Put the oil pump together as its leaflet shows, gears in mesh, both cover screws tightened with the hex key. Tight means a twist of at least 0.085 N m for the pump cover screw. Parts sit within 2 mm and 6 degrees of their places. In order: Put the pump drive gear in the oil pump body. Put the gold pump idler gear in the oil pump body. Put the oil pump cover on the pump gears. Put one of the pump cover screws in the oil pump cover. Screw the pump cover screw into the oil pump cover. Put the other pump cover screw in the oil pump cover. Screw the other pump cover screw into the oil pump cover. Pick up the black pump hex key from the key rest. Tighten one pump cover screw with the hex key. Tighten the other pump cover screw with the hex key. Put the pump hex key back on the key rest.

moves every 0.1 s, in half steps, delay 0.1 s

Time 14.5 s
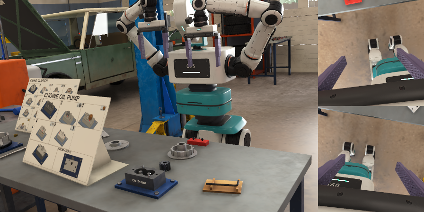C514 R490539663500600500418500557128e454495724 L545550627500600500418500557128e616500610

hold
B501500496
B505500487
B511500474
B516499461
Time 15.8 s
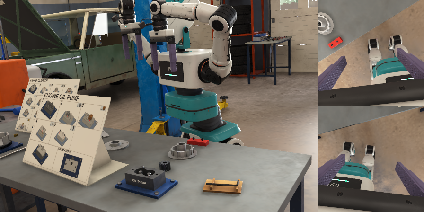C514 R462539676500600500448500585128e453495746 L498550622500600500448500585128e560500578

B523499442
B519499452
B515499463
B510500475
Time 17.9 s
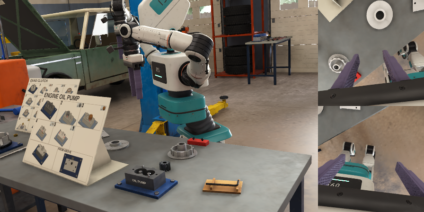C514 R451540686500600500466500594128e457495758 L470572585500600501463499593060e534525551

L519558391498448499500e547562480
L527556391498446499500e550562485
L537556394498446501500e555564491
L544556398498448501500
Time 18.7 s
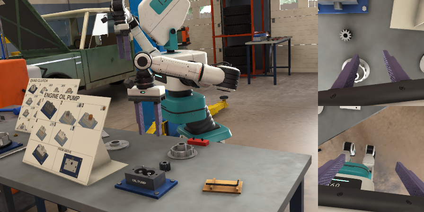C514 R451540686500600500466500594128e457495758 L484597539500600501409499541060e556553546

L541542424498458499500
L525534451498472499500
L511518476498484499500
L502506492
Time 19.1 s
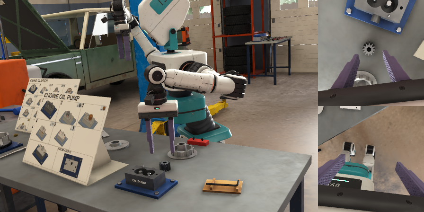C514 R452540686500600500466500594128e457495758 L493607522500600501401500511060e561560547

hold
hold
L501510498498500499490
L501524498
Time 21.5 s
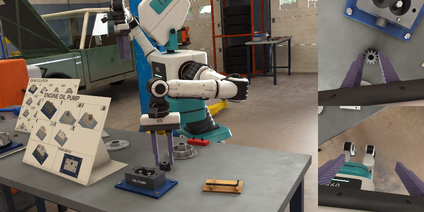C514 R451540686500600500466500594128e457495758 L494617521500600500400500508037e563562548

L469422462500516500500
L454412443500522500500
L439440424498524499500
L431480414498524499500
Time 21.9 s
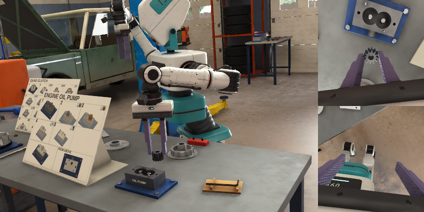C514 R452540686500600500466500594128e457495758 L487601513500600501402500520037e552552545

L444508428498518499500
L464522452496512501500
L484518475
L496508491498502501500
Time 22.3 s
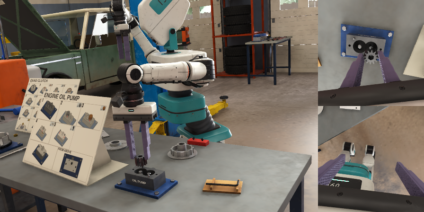C514 R451540686500600500466500594128e457495758 L475601498500600500406500533037e533543545

hold
hold
hold
hold
L500502500
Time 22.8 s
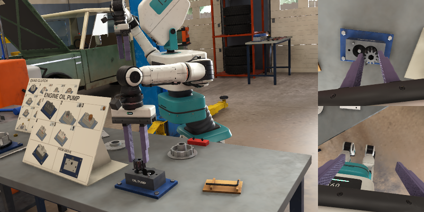C514 R451540686500600500466500594128e457495758 L474602497500600499406500534037e532543545

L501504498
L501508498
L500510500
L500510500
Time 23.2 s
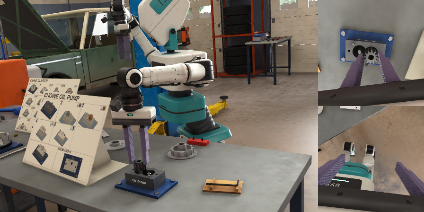C514 R451540686500600500466500594128e457495758 L474603497500600499406500534037e532543545

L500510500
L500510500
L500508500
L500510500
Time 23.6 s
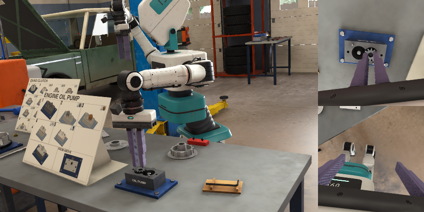C514 R451540686500600500466500594128e457495758 L474606497500600499406500534002e533544544

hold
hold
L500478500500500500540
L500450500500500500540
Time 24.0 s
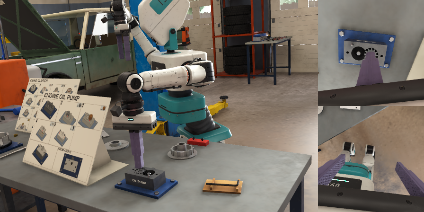C514 R451540686500600500466500594128e457495758 L475606497500600500406500534000e533545544

L500422500500496500540
L500404500500494500540
L500396500500492500540
L499400502501492498522
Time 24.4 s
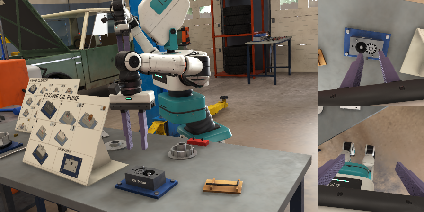C514 R451540686500600500466500594128e457495758 L474588496499600499405499531049e530539546

L499418502501494498500
L499442502501496498500
L500470500
L500492500500498500500
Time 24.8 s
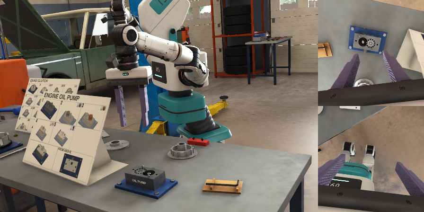C514 R451540687500600500466500594128e457495758 L474572497500600500404500527060e522531549

hold
L501502498
hold
hold
B501500495
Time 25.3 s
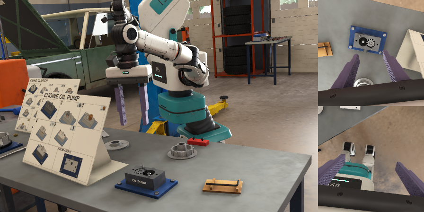C514 R451540686500600500466500594128e457495758 L474572497500600500404500526060e521531550

B501500485
B502500474
L498498501 B503500465
R499500502 L498500501 B505500456
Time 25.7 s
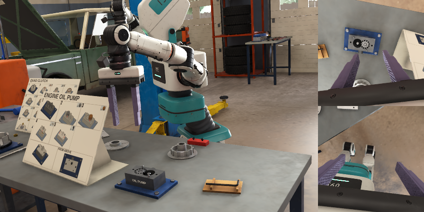C514 R451540690500600500470500595128e460495761 L466572499499600500405499531060e515531550

L498500501 B506500448
L498500501 B506500440
B506499434
B507499429
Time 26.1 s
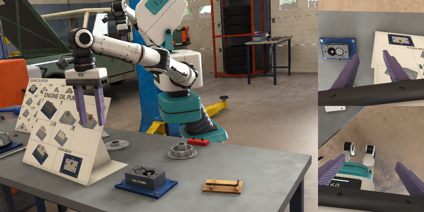C514 R451540703500600500488500599128e475495773 L431572513500600500412500548060e484531555

B507499425
L498500499 B507500423
B507500422
B508499423
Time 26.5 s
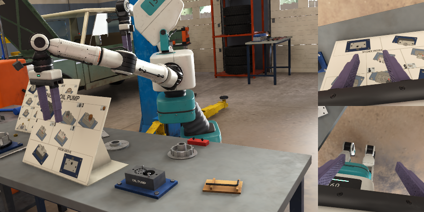C514 R455540717500600500508500600128e490495780 L396572535500600500423500564060e460531564

B508499425
B507500428
B506500432
B506500438
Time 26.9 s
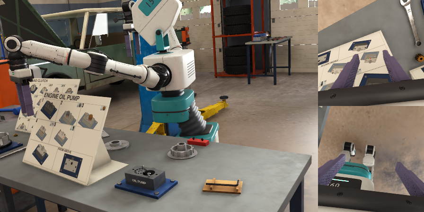C514 R463540734500600500534500594128e515495786 L359572574500600500443500582060e425531587

B505499446
B504499454
B504500463
L501500496 B503500472
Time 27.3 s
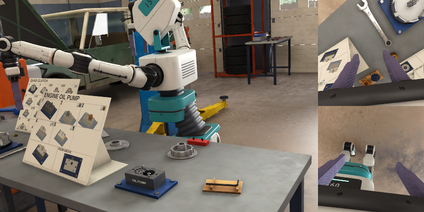C514 R469540743500600500547500588128e526495786 L343572599500600500455500589060e413531600

B502500482
L503500497
R501500498
R499500498
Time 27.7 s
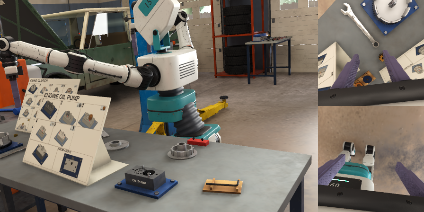C514 R472540746500600500552500585128e531495786 L338572609500600500461500592060e408531606

hold
hold
hold
hold
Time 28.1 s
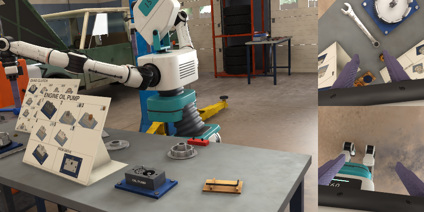C514 R472540745500600500552500585128e531495785 L338572609500600500460500592060e408531605

L511522513500498500500
L522550531
L535576545500494500500
L542596558500492500500
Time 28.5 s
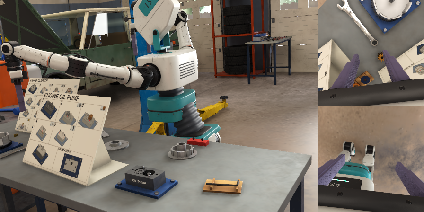C514 R472540745500600500552500585128e531495785 L341579613499600500459500591060e410534599

L545608561501492498500
L543608558502494499500
L535590545
L523566529
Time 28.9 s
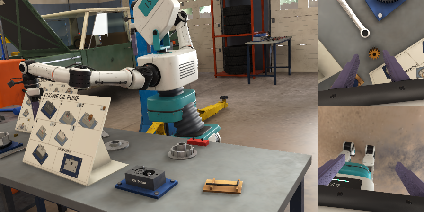C514 R472540745500600500552500585128e531495785 L351602626500600499455501589060e415544589

L513536514
hold
hold
hold
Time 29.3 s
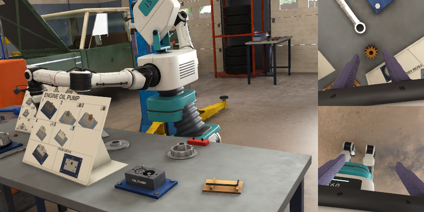C514 R472540745500600500552500585128e531495785 L353608629500600500454500589060e416547587

L499512502500500500490
L499524502
L500534500
L500534500e500498500
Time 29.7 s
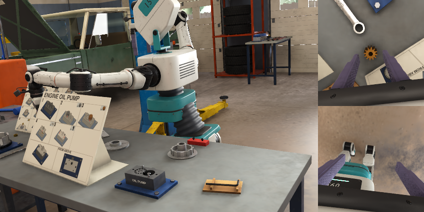C514 R472540745500600500552500585128e531495785 L353612629500600500455500589050e415548587

L500526500e500498500
L500516500502500501500
hold
L500502500
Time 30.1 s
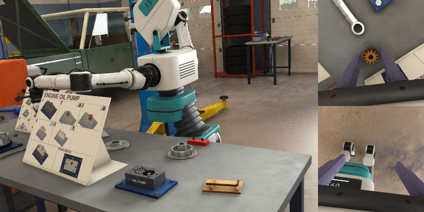C514 R472540745500600500552500585128e531495785 L353617629500600500454500589050e416548587

hold
L500500500500500500460
L500500500500500500460
L500500500500500500460
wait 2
L500500500500500500490
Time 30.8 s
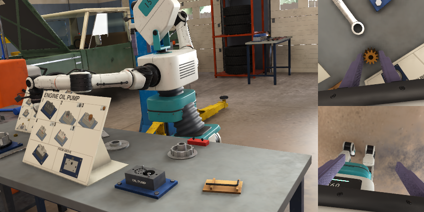C514 R472540745500600500552500585128e531495785 L353617629500600500454500589037e416549587

L500500500500500500490
L500500500500500500490
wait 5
L500474500
L505446497
L537436488
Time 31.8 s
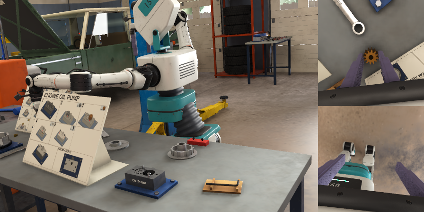C514 R472540745500600500552500585128e531495785 L353613629500600501454499589037e416548587

L574442476
L599460466
L613480462
L617490457
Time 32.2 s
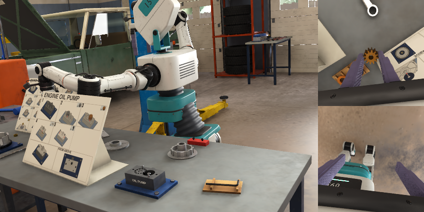C514 R472540745500600500552500585128e531495785 L373602622498600501454499589037e429557574

L614490458
L589490467
L562492474e545508480
L550492479499500496500e546486478
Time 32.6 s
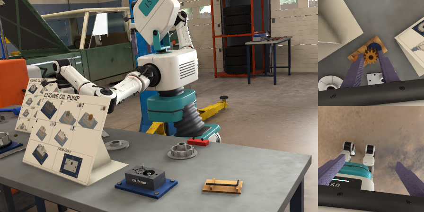C514 R472540745500600500552500585128e531495785 L391600615498600501454498589037e440566568

L548490478e542486483
L556486472e558490479
L577476456500496500500e593478475
Re501498502 L586470446500492500500e608474479
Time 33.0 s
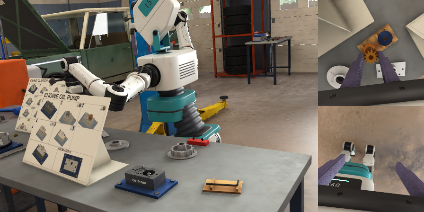C514 R472540745500600500552500585128e531495785 L403598608500600500454499589037e451564564

L567472449501490498500e591476487
L540482462499490498500e560482494
L516492482499492498500
hold
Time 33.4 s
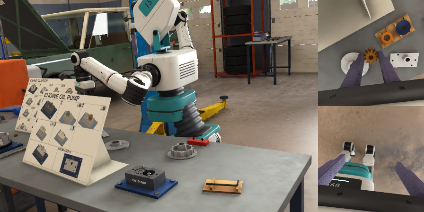C514 R472540745500600500552500585128e531495785 L416593598500600500448500585037e471559560

L500500500
hold
B498500500
B492500499
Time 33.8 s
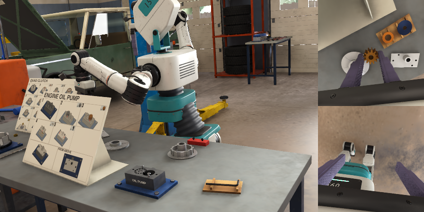C514 R472540745500600500552500585128e531495786 L416593598500600500447500585037e472559560

B483500497
B472500495
B462500493
B454500492
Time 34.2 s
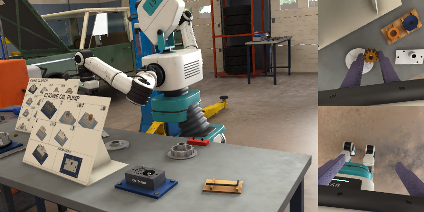C514 R480540741500600500553500585128e538495782 L423593595501600500448500585037e476559557

B447501491
B442501489
B438501488
B435501488
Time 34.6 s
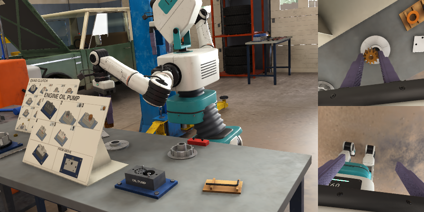C514 R502540729500600500556500583128e560495769 L441593585500600500451500587037e492559546

B434500488
B435500489
B437501489
B441501489
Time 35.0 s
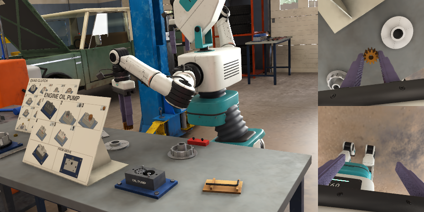C514 R529540714500600500559500581128e588495751 L462593572500600500454500589037e512559531

B447501490
B454500492
B462500493
B471500495
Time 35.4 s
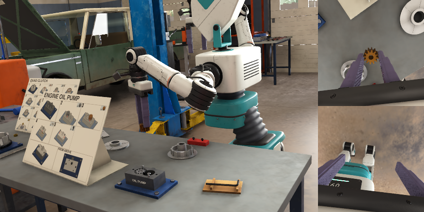C514 R549539701500600500561500579128e610495736 L478593561500600500456500590037e528559519

B481500497
B491500498
hold
hold
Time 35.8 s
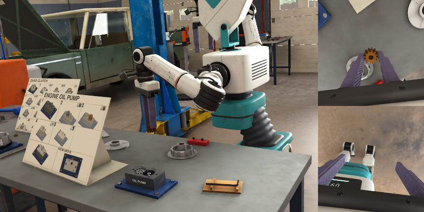C514 R555539697500600500562500579128e619495730 L483593558500600500457500590037e534559514

hold
hold
L500502477500480500500e528484498
L499504454500458500500e557460496
